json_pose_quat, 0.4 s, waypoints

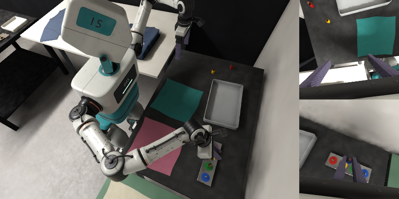R 655 -118 115, 49 13 -86, 25 -97 0, 19. L 314 349 227, 0 0 -100, 0 -100 0, 128. Base. Camera 546 -437 945, -30 47 -83, 90 43 -8
{"right": {"position": [0.655, -0.118, 0.115], "rotation": [0.034, -0.957, -0.120, -0.261], "gripper": 0.019}, "left": {"position": [0.314, 0.349, 0.227], "rotation": [0.001, 1.000, 0.001, 0.000], "gripper": 0.128}, "base": [0.000, 0.000, 0.000]}

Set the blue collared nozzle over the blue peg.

{"right": {"position": [0.645, -0.199, 0.098], "rotation": [0.025, -0.962, -0.089, -0.259], "gripper": 0.013}, "left": {"rotation": [0.000, 1.000, 0.001, 0.000]}}
